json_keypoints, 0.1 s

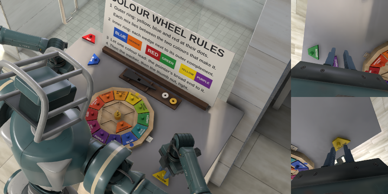R 239 -313 45, -22 12 -97, -50 -87 1, 27. L 334 268 60, 0 0 -100, 17 -99 0, 27. Base. Camera -296 -528 1401, 47 28 -83, 56 -83 4
{"right": {"points": [264.8, -327.9, 160.7, 250.2, -293.2, 44.4, 226.9, -333.6, 44.7]}, "left": {"points": [334.3, 267.3, 180.0, 338.2, 244.9, 59.9, 330.5, 290.9, 60.1]}, "base": [0.0, 0.0, 0.000]}

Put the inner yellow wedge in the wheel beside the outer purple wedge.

{"right": {"points": [265.2, -326.9, 141.7, 250.6, -292.3, 25.4, 227.3, -332.7, 25.7]}, "left": {"points": [334.4, 267.3, 180.0, 338.4, 244.8, 59.9, 330.6, 290.9, 60.1]}, "base": [-0.1, 0.0, 0.000]}
